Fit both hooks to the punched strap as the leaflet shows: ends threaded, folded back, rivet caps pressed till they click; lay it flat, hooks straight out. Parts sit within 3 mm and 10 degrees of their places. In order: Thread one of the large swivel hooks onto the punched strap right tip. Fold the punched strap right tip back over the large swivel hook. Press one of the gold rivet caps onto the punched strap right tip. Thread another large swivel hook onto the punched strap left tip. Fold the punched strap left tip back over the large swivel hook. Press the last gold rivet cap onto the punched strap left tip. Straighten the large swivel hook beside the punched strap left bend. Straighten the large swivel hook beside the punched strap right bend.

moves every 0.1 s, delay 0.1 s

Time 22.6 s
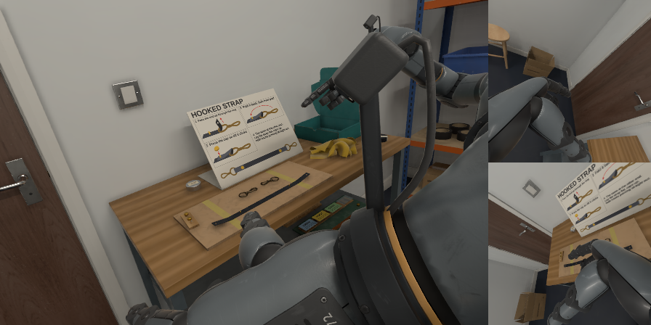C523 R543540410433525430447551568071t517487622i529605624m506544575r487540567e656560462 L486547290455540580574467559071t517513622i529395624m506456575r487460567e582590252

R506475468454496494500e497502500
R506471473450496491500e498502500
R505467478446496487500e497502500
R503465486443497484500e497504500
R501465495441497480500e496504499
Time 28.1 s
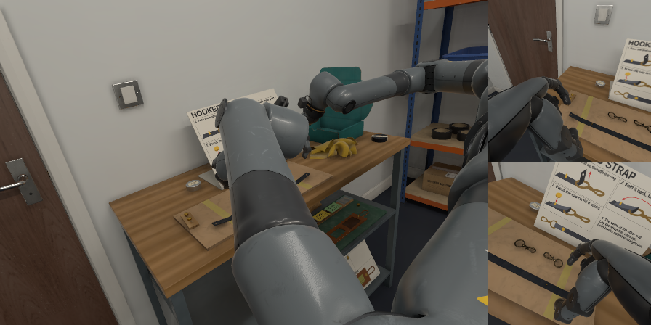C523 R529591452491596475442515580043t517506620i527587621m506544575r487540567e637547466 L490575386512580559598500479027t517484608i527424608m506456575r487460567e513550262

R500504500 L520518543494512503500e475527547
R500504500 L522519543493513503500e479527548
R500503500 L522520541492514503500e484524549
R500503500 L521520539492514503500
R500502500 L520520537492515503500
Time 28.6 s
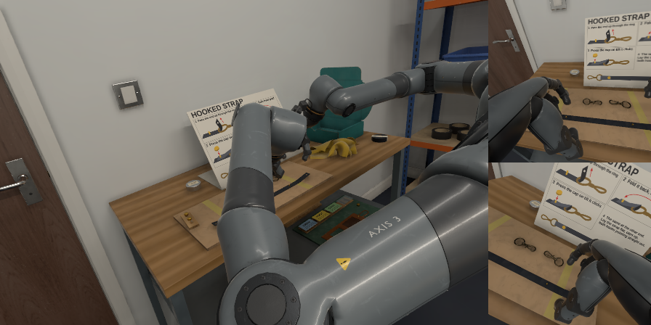C523 R529593452491596475442515580043t517506620i527587621m506544575r487540567e637548466 L501587407520588543590500457027t517484608i527424608m506456575r487460567e500562287

R500502499 L518519534492515504500
L515518531492514504500
R501501500 L514517528492514503500
L511514522493512502500
R500501500 L507510515496508502500
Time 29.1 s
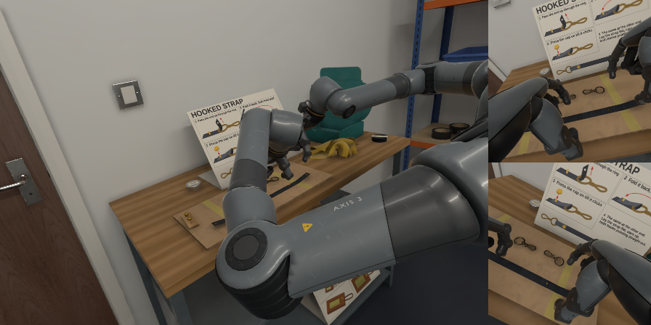C523 R529594452491596475442515580043t517506620i527587621m506544575r487540567e638548466 L509598424524595522575496434027t517484608i527424608m506456575r487460567e497567309

L503505507498504501500
hold
hold
hold
hold
Re500487501
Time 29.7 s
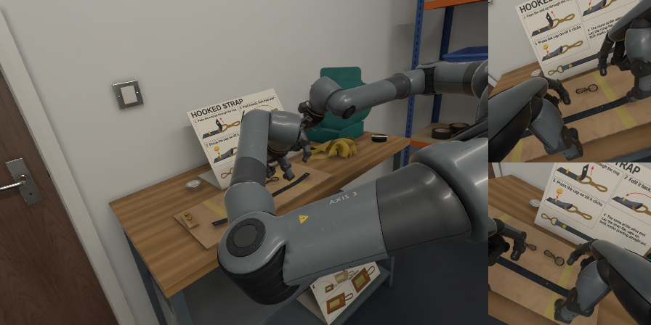C523 R529594452491596475442515580043t517506620i527587621m506544575r487540567e637548466 L510600426524596518572495430027t517484608i527424608m506456575r487460567e498567315

R500500499e499474502
Re500472500
Re498474499
R500500500e497472498
Re496473497
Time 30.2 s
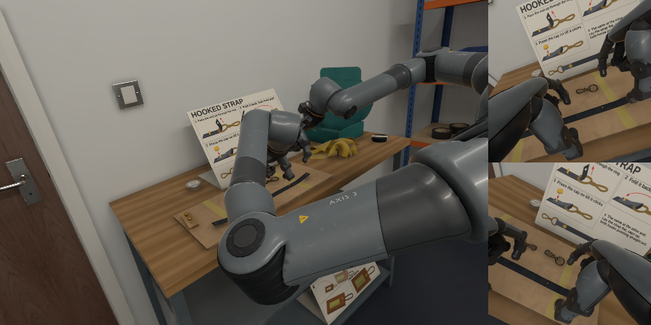C523 R529594452491596475442515580043t517506620i527587621m506544575r487540567e637537466 L510600426524596518572495430027t517484608i527424608m506456575r487460567e498567315

Re498478497
hold
hold
hold
hold
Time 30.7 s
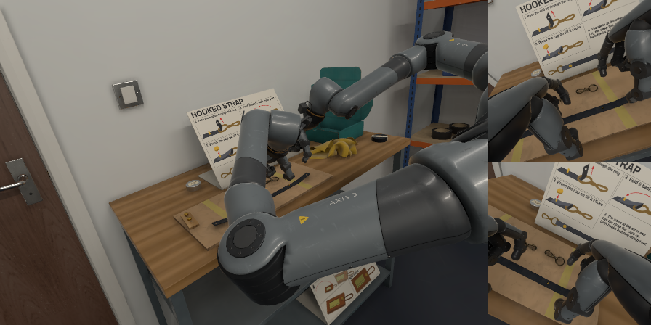C523 R529594452490596475442515580043t517506620i527587621m506544575r487540567e636528465 L510600426524596518572495430027t517484608i527424608m506456575r487460567e497567315

hold
R494510502 L499500499
R487520505500501499500 L498500498
R482529508 L497500499
R480531509500501500500 L498500499
R484525507500501500500 L498500499
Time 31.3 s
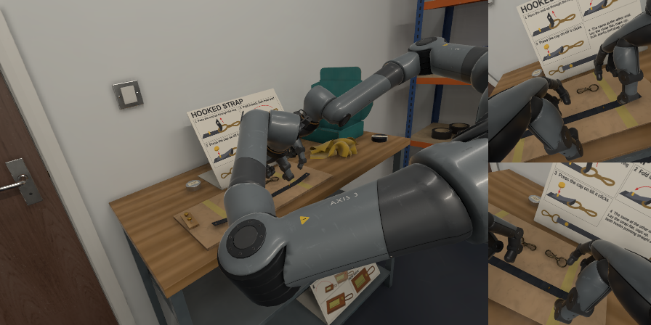C523 R525602454491596475443516581043t517506620i527587621m506544575r487540567e631533465 L510600426523596518572495430027t517484608i527424608m506456575r487460567e497567314

R489517504500501500500e487506498 L499500498
R495512502e493505499
R499510501e498506500 L499500499
R500509500e499505500
R500508500e499503500
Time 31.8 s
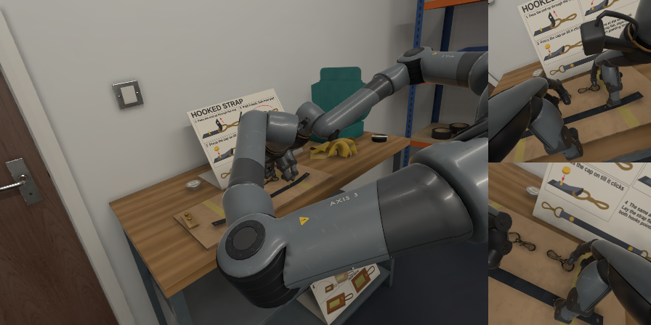C523 R519611457491596475444516581043t517506620i527587621m506544575r487540567e625538465 L509599425524596518572495430027t517484608i527424608m506456575r487460567e497567313

R500506500
R501506499 L500500499
hold
hold
hold
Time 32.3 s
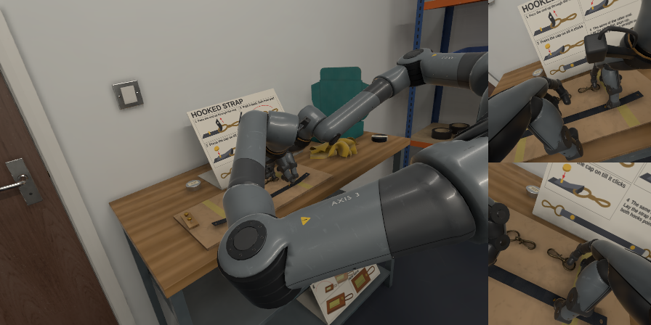C523 R519613457490597476444515581043t517506620i527586620m506544575r487540567e624539464 L509600425523596518572495430027t517484608i527424608m506456575r487460567e497567313

hold
R512504506i500502501
R522503510498500498500
R518503502
R508503490499501498500
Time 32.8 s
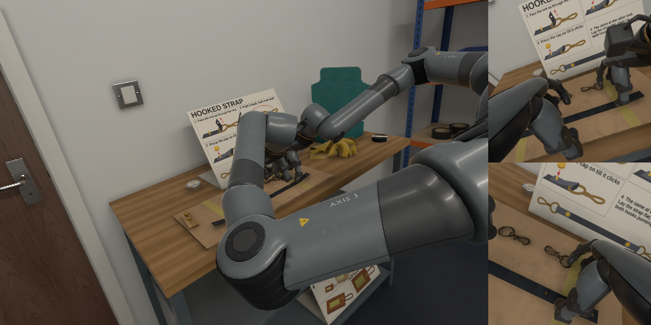C523 R524613459490596475443515581044t517506620i527588621m506544575r487540567e629538465 L509600425524595518572495431027t517484608i527424608m506456575r487460567e497567313

R502504484 L500500501
R498504481i500496501
R494504481
R491504483i500495500 L500500500
R488504487
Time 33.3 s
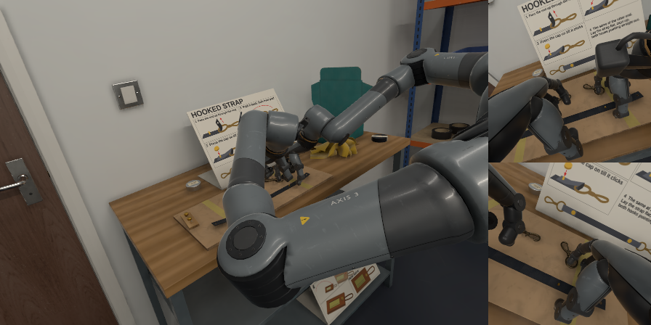C523 R523613451491597476445515582044t517506620i527588621m506544575r487540567e627539465 L509599425523596518572495430027t517484608i527424608m506456575r487460567e497567313

R485504490e484500497
R483503494
R483503498
R484503504i500502501
R486503508i501504501
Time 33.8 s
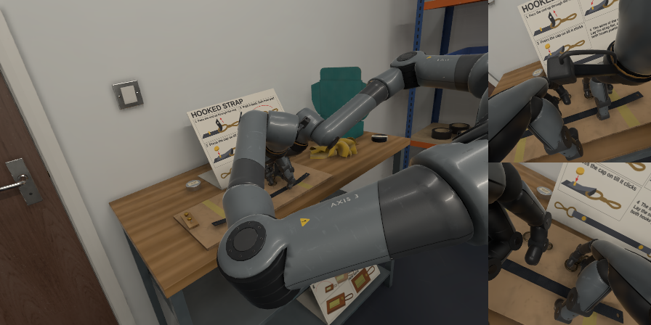C523 R515613448491597475444516582041t517506620i527582620m506544575r487540567e619540463 L509599425524596518572495430027t517484608i527424608m506456575r487460567e497567313

R491502506i501506501
R497501503i501508501
R500497502499500500500i501508500
R501494504499500502500i501508500
R501492511497500506500i501503500
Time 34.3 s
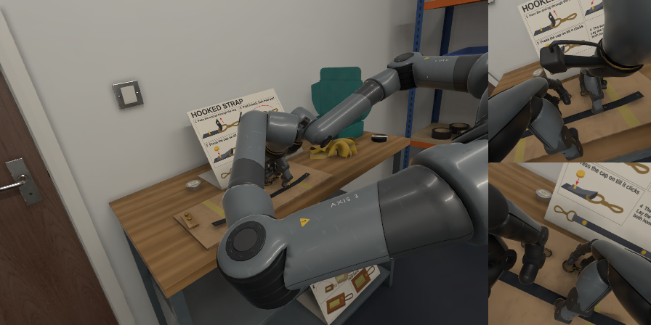C523 R512612451491596475444516581044t517506620i527588621m506544575r487540567e616540462 L509600425524596518572495431027t517484608i527424608m506456575r487460567e497567313

R503492518495500510500i500498500
R504494519496500511500
R504496515497500509500
R501498507
R500500501499500501500
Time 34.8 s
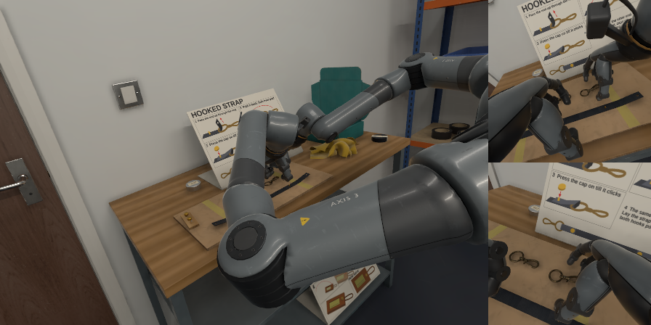C523 R513609458476592469442512581043t517506620i527587621m506544575r487540567e626542465 L509600425524596518572495430027t517484608i527424608m506456575r487460567e497567313

R499500499
hold
Rt500502497i500497496 Lt500497500i500502501
R499501500t500508489i499491489e498499500 L500504502t500495500i499505501
R498503500500501501500t500512489i499488489e497499500 L500508504t500497500i500502500
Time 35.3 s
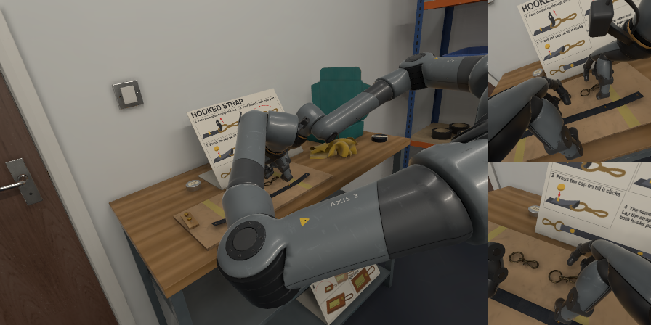C523 R513609458476592468442512580040t517508618i527584618m506544575r487540567e627542465 L509600425524596518572495430025t517482608i527425609m506456575r487460567e497567313

R498504500t500511492i499489493 L500511507t500497499i500502499m500500499r500500499
R498505501500502500500t500510497i499490498 L500513509t500501500i500502500m500500499r500500499
R498506501501502500500t500511499i499490499 L501514509500500501500t500501500i500502500
R497506501501502500500t500509500i500495500 L500515509t500497499i499506498m500500498r500500498e504509507
R497506501500502501500t500503500i500499500 L500515509t500499500i500501500m500500501r500500501
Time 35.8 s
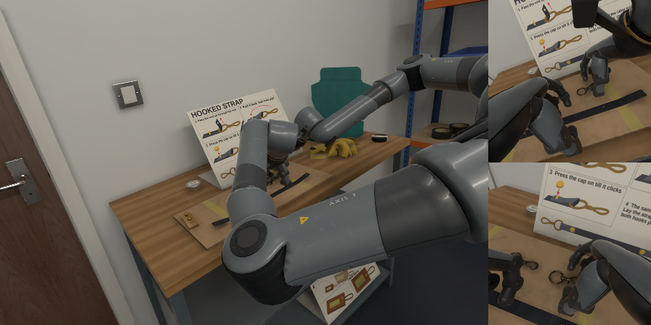C523 R511612459474592470444511582014t517525608i526566609m506544575r487540567e625543465 L509607429523596517572496430021t517480607i526429609m506456574r487460566e498569316

R497506500500502501500t500496499i500498499m500500499r500500499 L500515509500500500500t500499500i500499500m500500501r500500501
R497506500500502500500t500495500i500498500m500499500r500499500 L500514509i500497501
R498504501500502500500t500501500i500498500r500499500 L500514509
R498503501r500500501 L500513508
R498503500t500504500i500499500r500501500 L500512507
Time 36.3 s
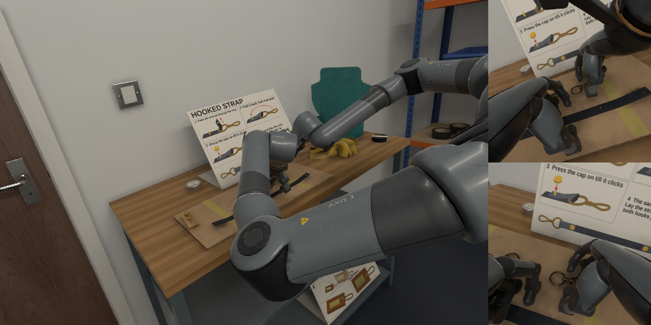C523 R510615459473592471447511584012t517526608i526564609m506543575r487540567e623545464 L509615434523596517571495430019t517478607i526429609m506456575r487460567e500573321

R498503501500501500500t500501499i500498499m500501499 L499510506
R498503503t500503499i499496499m500500497r500500497 L497507505
R499503502t500499500i500500501m500501500r500499500 L497505503
R500504500t500502500i500499500m500500501r500500499 L500504501
R500504500t500501501i500502501r500500501 L501504499
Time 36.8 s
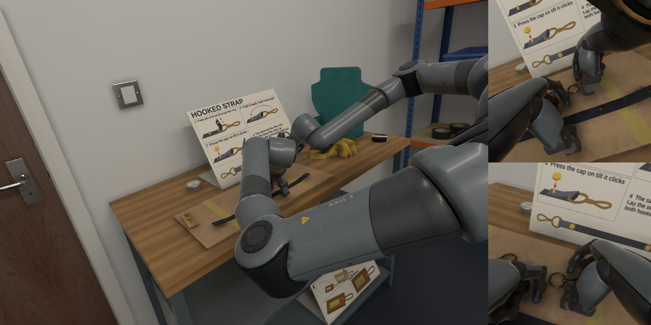C523 R509616460473592471448511585008t517528607i525562609m506544574r487540566e622546464 L508619437523596517571496430019t517478607i526429609m506456575r487460567e502574323

R500504500 L500504499
Rr500500501 L500502500499500500500
Ri500501500
Lt500500501
Rt500499500
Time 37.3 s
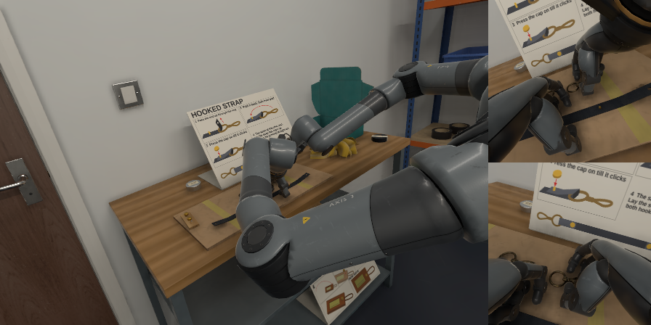C523 R509617460472592471448511585007t518530608i525563609m506544575r487540567e622547464 L508620436523596517571495430019t517478607i526429609m506456575r487460567e502575323

Rt500502500i500497500 Lt500498501i500502501
Rt500504500i500495500 Lt500495500i500505500
R500502500
Rt500503500i500495500 Li500505500
Ri500495500 Li500505500
Rt499502500i499495500 Lt500499500i500505500
Rt499503500i499495500 L499502500t500498500i500505500
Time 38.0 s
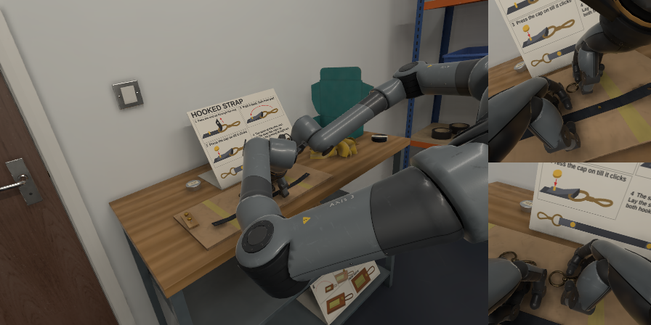C523 R509617460472592471448511585000t518533607i525556609m506544575r487540567e622547464 L508620436523596517571495430011t518473607i526436609m506456575r487460567e502575323

R500501501t499503500 Lt500497500i500505500
Rt500500499i500499499 Lt499496501i499505500
Rt501503498i500497497m500500498r500500498 Lt499496501i499505500
Rm500500497r500500497 Lt499501501i500501500
Rt500505499i500496498m500500497r500500497 Lt500497499i500503498m500500499r500500499
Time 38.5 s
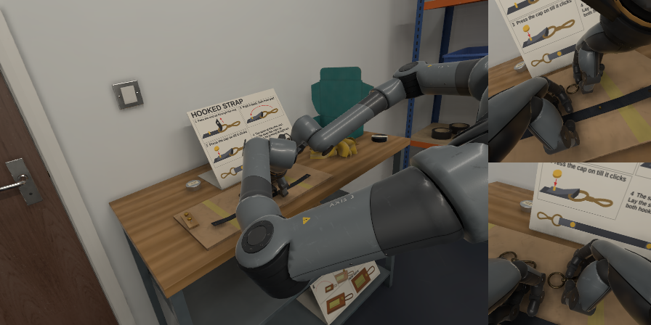C523 R509617460472592471448511585000t518534607i524553609m506544574r487540566e622547464 L508620436523596517571495430005t518471607i525442609m506456575r487460567e502575323

Rt500504499i500497499m500500497r500500497 Lt501493497i500507495m500500497r500500497
R499502501m500500497r500500497 L499502500t501490496i499509494
R499502501i500496498m500500497r500500497 Lm500500497r500500497
Rt500505499m500500497r500500497 Lt501489496i499511494m500500497r500500497
Rm500500497 Lm500500497r500500497
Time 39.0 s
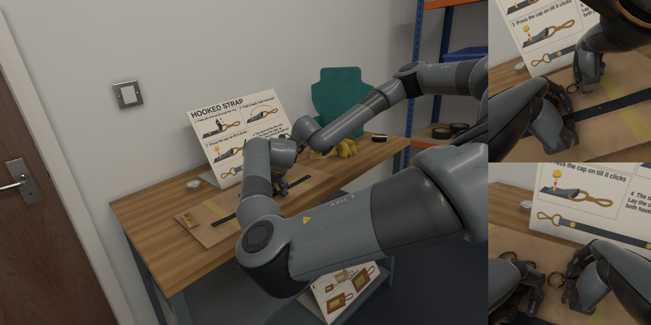C523 R509617460472592471448511585000t518534607i524553609m506544569r487540561e622547464 L508620436523596516571495430005t518470607i525442609m506456572r487460563e502575323

Rm500500497r500501498 Lm500500497r500500497
Rm500500497r500501498
R500501501 Lm500500497r500499497
R501494502500501501500 L499501500501500499500
R503486503498501503500t501504498i500495497m500501499r500501499 L499500500502500497500m500500497r500499498
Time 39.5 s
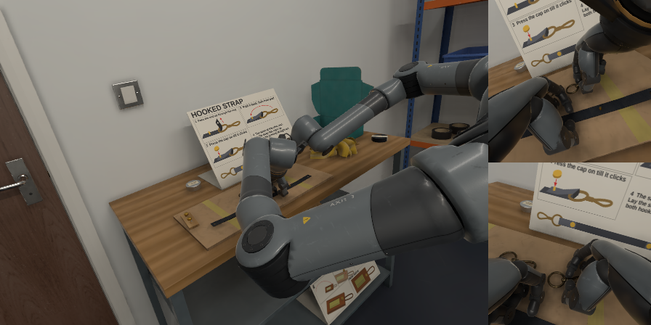C523 R509617460472592471448511585000t517535608i524553609m506544565r487541558e622547464 L508620436523596517571495430005t517470607i525442610m506456567r487459559e502575323

R511480505496502505500t501503498i500497498m500501500 L498498500505500494500
R521480509494504507500t501502499i500498499m500500502r500501501 L498496499507500491500
R530482513492505508500m500499503r500500503 L499494498509500488500m500499499r500499499
R536485515491505509500i500497499r500499503e549490502 L499493498510500486500t501492497i499508496m500499499
R538485516491505510500t501503498i500497498 L498493498510500485500t501493497i499507496
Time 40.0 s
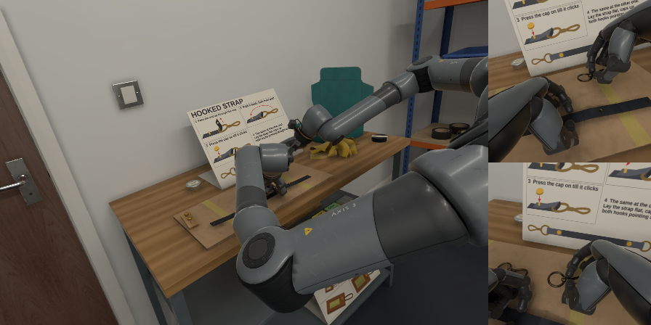C523 R517608464461586466452513587000t517535608i524553609m506544566r487542558e636545466 L508618436535590526571492430005t517471608i525443609m506456564r487458557e502577318

R538486515491505510500i500496498 L497492498511500485500t502492497
R536486510490505510500t501504498m500501499r500501499 L497493498511500485500t502491496i500509495
R534485504490505510500i500496497m500501498r500501498 L498493498511500486500t502490496i499509494
R532486498491506510500r500501498 L497494498510500487500t501491496i499509495
R529487493491505510500t501505498i500495497m500500498r500501498 L497495498508500489500t502490495i499509494
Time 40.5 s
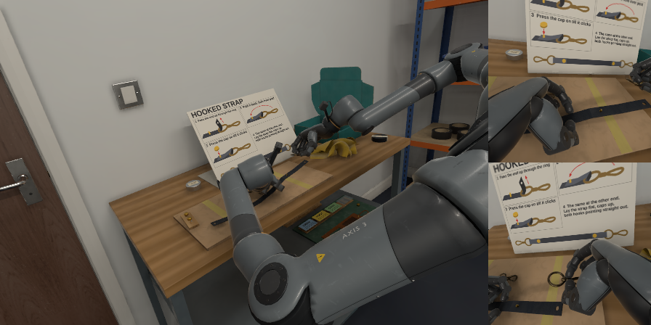C523 R537600469442570458458519589000t518535607i524553609m506545566r487542559e662539463 L508614436557570542568487428005t517471608i525443610m506455563r486457556e506583311

R522490491493504508500 L498496498505500493500t502491496i500508495
R515493493495502505500 L499497499503499496500t502492497
R507497497497501503500 L500500500502500498500t501495498i499505497
Ri500496498 L500501500501500499500
R500500500t501503499i500497499m500500501r500499501 L500500500
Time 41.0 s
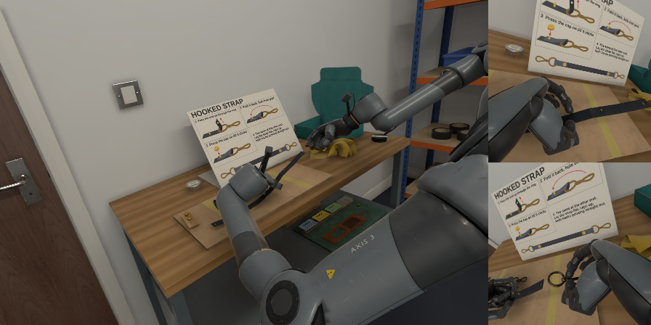C523 R547594466431557455461523589000t518535607i524553609m506545564r486543557e675537457 L507612436565559548567485427005t517471608i525443609m506455563r486457556e509587309

R500500500t500503499m500500503r500499502
Rr500499503
Rm500500503
hold
L501500500
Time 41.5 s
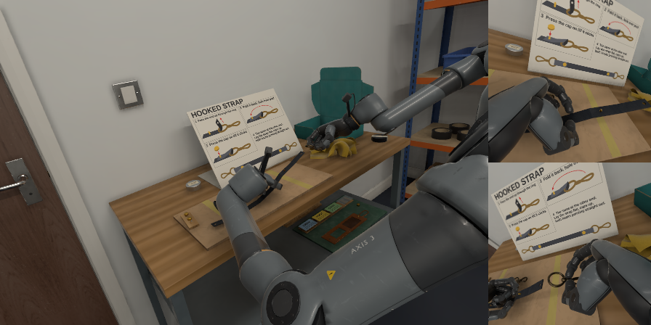C523 R547594466431556455461523589000t517535607i524553610m506544568r487542560e675537457 L507612436565559548567485427005t517471608i525443609m506455563r486457556e509588309

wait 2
L500499500
hold
R496500497500499500500
R489501491500498500500 L500498500
R484503487501498500500
R484505487e487511507 L500499500500501500500
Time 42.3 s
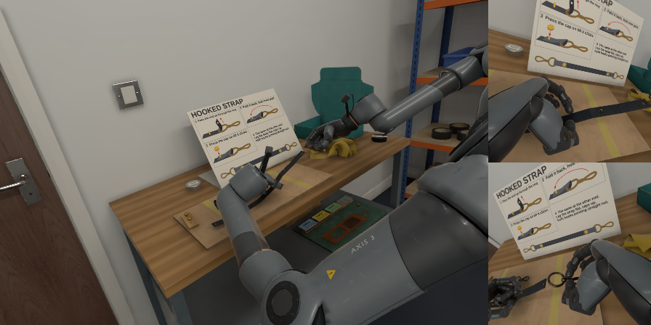C523 R544595464431556454460524589000t517535607i524553610m506545568r487542560e673539458 L508611436565559548567485427005t517471608i525443609m506455563r486457556e509587309

R485507489e486512506
R485508489e485514506
R487509490500500499500 L501501500499500502500
R489512492502500497500 L502502500497500504500
R492515494504500495500 L502504501494500507500
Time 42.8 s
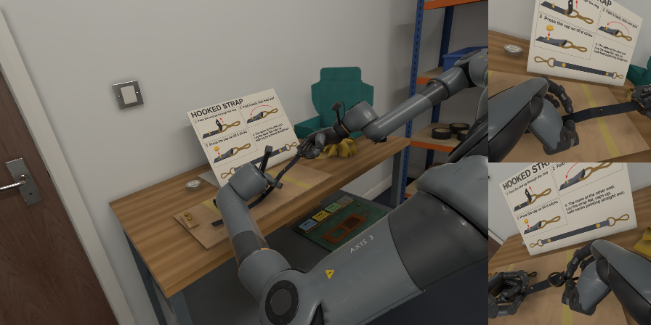C523 R536599458432557454459523588000t517535607i524553610m506545568r487542560e666545462 L508611436565560547567486427005t517471608i525443609m506455563r486457556e508587309

R495516496506500493500 L502506502492500511500
R499516499507500491500 L502506502491500513500
R501515500507500490500 L504506502490500514500t502494497
R502514501507501489500 L503506502490500514500t502493497i499506497e493488513
R502513501508500489500 L502506502490500514500t502492496i499507496e495490514
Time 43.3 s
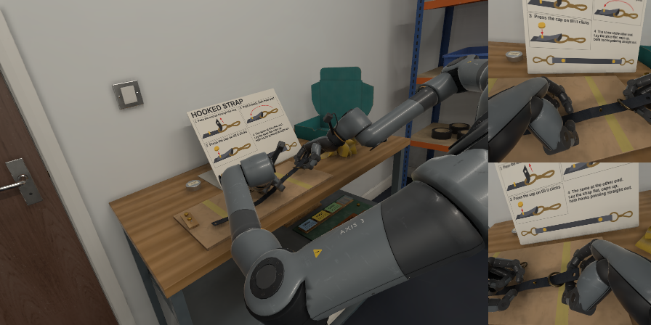C523 R534608457442571460462519590000t517535607i524553610m506545568r487542560e659548464 L508615436551577537569489428005t517471608i525443609m506455563r486457556e504580313

R501513501508500488500 L502507501490500514500t502493497i500506497e495490515
R501512500508500488500 L502507501490500514500t502492497i500507496e496490516
R501510500508500489500 L502505501491500512500t502491496i499508495
R500508500508500490500 L501504501493500510500t502490496i499509495
R500506500506500492500 L501503501495500507500t502493497i500506496
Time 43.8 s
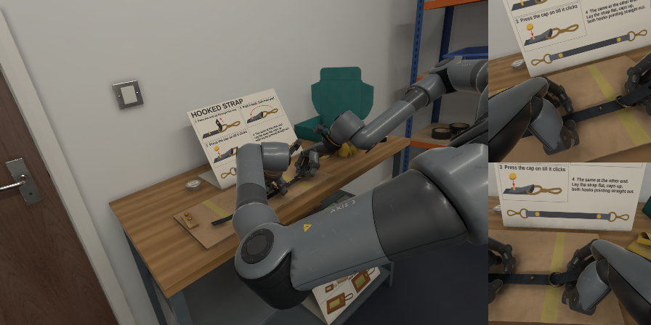C523 R536615457459587472466514593000t517535607i524553610m506545568r487542560e650548465 L508619436530593522571494430005t518471608i525443610m506455563r486457556e501575320

R500503499504500495500 L501502500497500504500t502495498i500505497
R500501499502500497500 L500502500498500502500
hold
L500501500
hold
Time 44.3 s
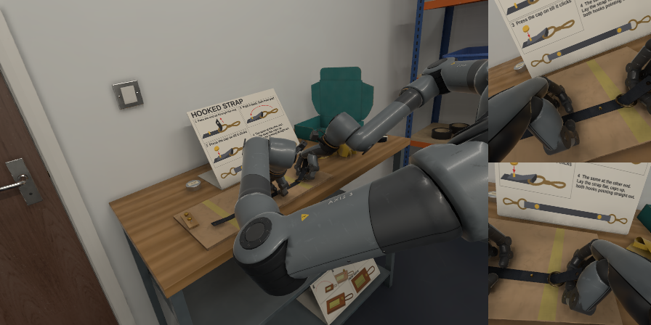C523 R536617457467592478467511594000t517535607i524553610m506545568r487542560e646548466 L508620436523596516571495430005t518471608i525442610m506455563r486457556e501573323

Lt501494498
R500500501t501501500i500498499 Lt501493497i499507496
Rt500499500i500499500 Lt501492496i499508495
R499501501i500501500 Lt502491496i499509495
Rt500498500i500502500 Lt502490496i499510494
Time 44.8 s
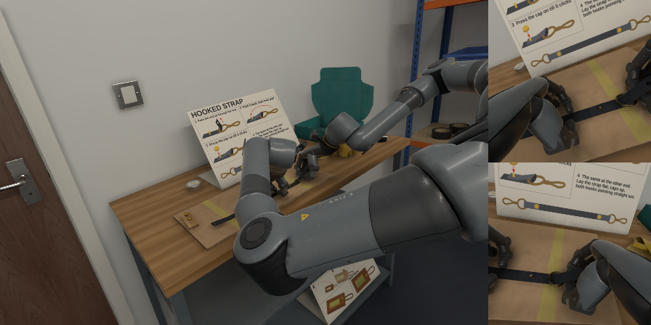C523 R536617458467592478467511594000t517534608i524552610m506545568r487542560e646548466 L508620436523596516571495430005t518470608i525442610m506455563r486457556e501573323

R500498500499499500500 Lt502489496i499511494
R500495500496496501500
R498492498492493501500t500501500i500503500m500500502r500499502
R496490493490491501500t500502500m500499504r500499504
R494491490490489503500t500503500m500499505r500499505
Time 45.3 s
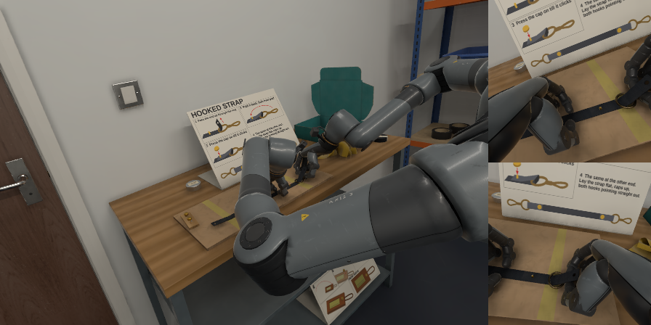C523 R536615457467590470461516591001t517533608i525555610m506544568r487542561e647546466 L508620436523596516571495430005t518470608i525443610m506455563r486457556e501573323

R493494491492489504500
R493497493495490504500i500500499
R492500493496492503500
R492502494497495502500e493497501
R493503494e492500501
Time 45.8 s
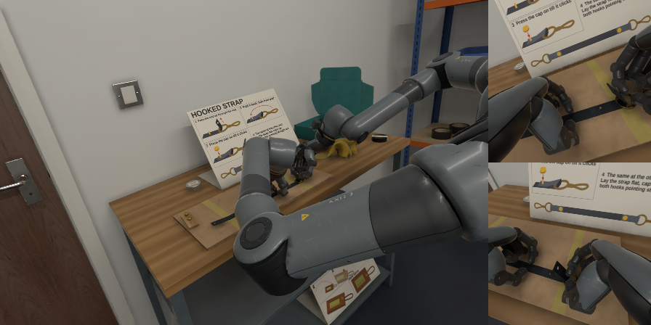C523 R532612452470583453444525579000t517535608i525557609m506543573r487541565e648544466 L508620436523596516571495430005t518470608i525443610m506455563r486457556e501573323

R494503496
R496504498
R498504499
R501504500
R502503501
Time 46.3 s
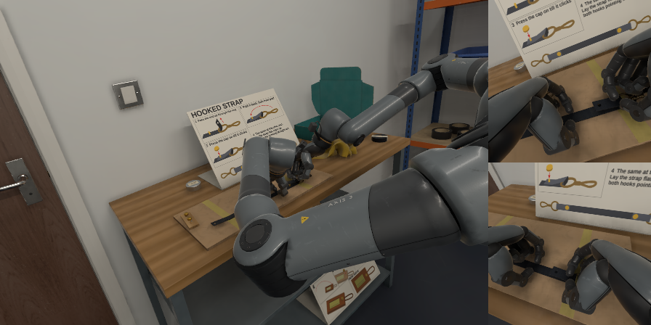C523 R529614450470582451443526578000t517535608i525557609m506543573r487541565e645545466 L508620436523596516571495430005t518470608i525443610m506455563r486457556e501574323

R502502501
R501501501
Ri500501501
hold
hold
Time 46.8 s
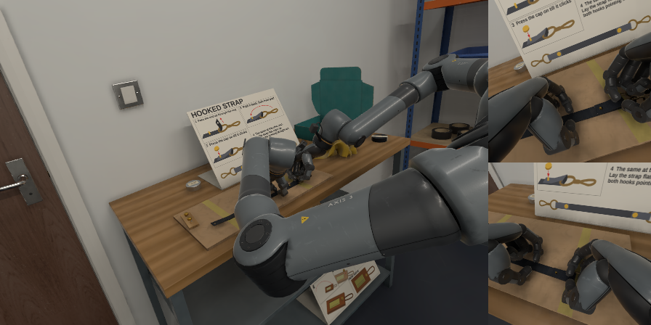C523 R530615450470582451443525578000t517535608i525557609m506543573r487541565e646546466 L508620436523596516571495430005t518470608i525443610m506455563r486457556e501574323

hold
Lt501492497i499508495
Lt501497499i500503499
Lt500501500i500499500
Lt500502500
Lt500503500i500497500
Lt500503500i500496500
Lt500506500i501491500m500500502r500501502
